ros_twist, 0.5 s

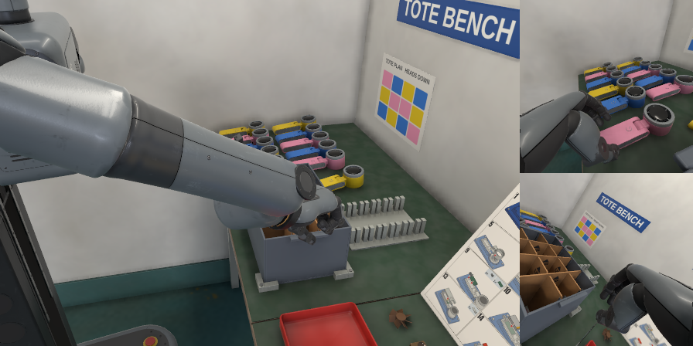R 489 -329 964, 33 11 -94, 89 29 35, 18, tips 17 29 123, 25 64 124, 6 64 124, -13 41 66. L 482 106 835, 52 -8 -85, -13 -99 1, 43, tips 17 -17 123, 26 -77 125, 6 -77 124, -13 -41 66. Base. Camera 205 -813 1403, 29 81 -50, 94 -34 -1

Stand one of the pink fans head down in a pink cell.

right_twist: {linear: {x: 0.000, y: 0.000, z: 0.000}, angular: {x: 0.00, y: 0.00, z: 0.00}}
right_gripper: {position: 0.018}
right_thumb: {thumb_x: 0.000, thumb_y: 0.000, thumb_z: 0.000}
right_index: {index_x: 0.000, index_y: 0.000, index_z: 0.000}
right_middle: {middle_x: 0.000, middle_y: 0.000, middle_z: 0.000}
right_ring: {ring_x: 0.000, ring_y: 0.000, ring_z: 0.000}
left_twist: {linear: {x: -0.002, y: 0.003, z: -0.064}, angular: {x: -0.01, y: 0.02, z: 0.02}}
left_gripper: {position: 0.043}
left_thumb: {thumb_x: 0.000, thumb_y: 0.000, thumb_z: 0.000}
left_index: {index_x: 0.000, index_y: 0.000, index_z: 0.000}
left_middle: {middle_x: 0.000, middle_y: 0.000, middle_z: 0.000}
left_ring: {ring_x: 0.000, ring_y: 0.000, ring_z: 0.000}
cmd_vel: {linear: {x: 0.000, y: 0.000}, angular: {z: 0.000}}
